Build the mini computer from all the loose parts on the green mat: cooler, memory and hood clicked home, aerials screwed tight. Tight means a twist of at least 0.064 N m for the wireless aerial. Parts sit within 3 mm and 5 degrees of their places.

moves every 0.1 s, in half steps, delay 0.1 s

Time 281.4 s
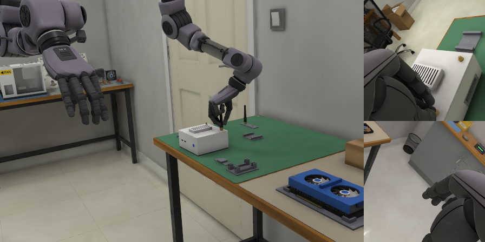C515 R443548439500600500568500426096t515488623i526605624m505606625r484606622l460602603e379513520 L525599584500600498598500481004t514465624i521446625m505445625r488457556l472460551e490512612

L500500500504542499500t500501500
Li500499500m500499500
L501500501t500500499i500499500m500499500
Lt500502500i500497500m500497500
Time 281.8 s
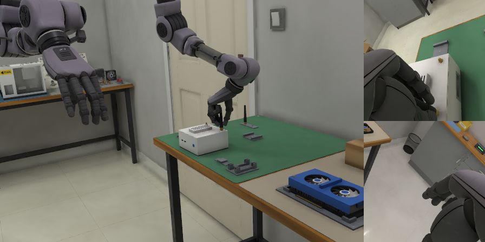C515 R443549439500600500568500426096t515488623i526605624m505606625r484606622l460602603e379513520 L525599584499600500587501450008t514468625i521445625m505444626r488457556l472460551e486513605

Lt500504500i501494500m500493500r500501502l500501502
Lr500501505l500501504
L500500500500496500500t501501500m500496500r500501506l501502505
L499500499500476500500t501498500i500498500m500499500r500501505l500501505
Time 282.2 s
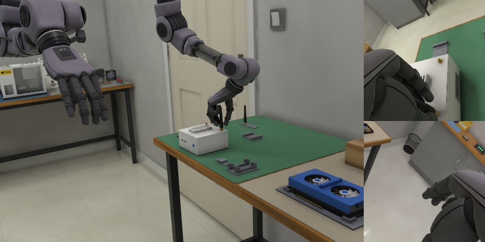C515 R443549439500600500568500426096t515488623i526605624m505606625r484606622l460602603e379513520 L526599584500600500587501450017t514471624i522440625m505438625r488458558l473461553e486513605

L500500500500450497500r500501505l500501504
L500500500500420497500r500501504
L499500501500398500500l500500502
L499500501499386501500l500500501
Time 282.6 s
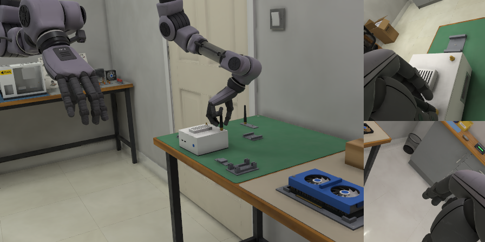C515 R443548439500600500568500426096t515488623i526605624m505606625r484606622l460602603e379513520 L525599584501600501599499483017t515469624i522438625m505437625r489460565l473462558e490512612

L497498500497382500500
L497498500497384500500
L497500500497384500500
L499500499497382500500
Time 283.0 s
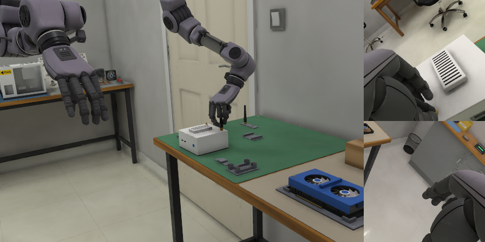C515 R443549439500600500568500426096t515488623i526605624m505606625r484606622l460602603e379513520 L525599584500600501578499562016t515469624i522438625m505437625r489460566l473462559e491505632

L499500499497382500500
L499500499499384499500
L500500497499390499500
L500498497499406499500
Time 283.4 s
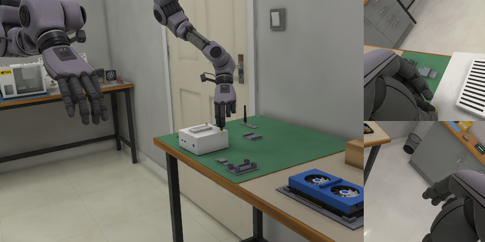C515 R443549439500600500568500426096t515488623i526605624m505606625r484606622l460602603e379513520 L525599584499600501503499600016t515469624i522438625m505437625r489460566l473462559e480498644

L501498499500420497500
L501500499500430497500
L499500499500436497500
L499500499500446497500
